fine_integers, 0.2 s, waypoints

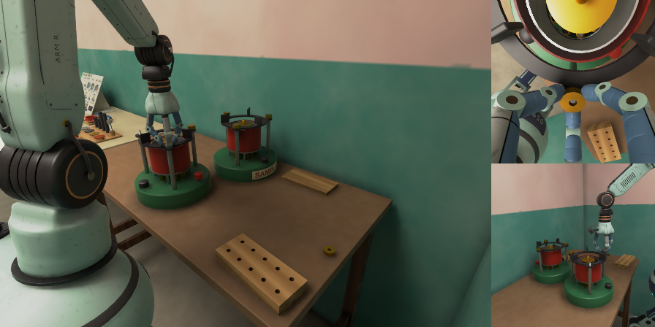R 311 83 222, 0 0 -100, 34 -94 0, 21, tips 0 -19 146, 16 10 146, -16 10 146. Base. Camera -246 -485 506, 79 44 -43, 48 -88 -2
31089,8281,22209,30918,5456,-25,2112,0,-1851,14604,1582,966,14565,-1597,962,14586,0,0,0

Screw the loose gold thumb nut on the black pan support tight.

31048,8374,22259,31352,-2190,42,631,0,-631,14028,327,110,13868,-250,-90,13782,5,-9,0
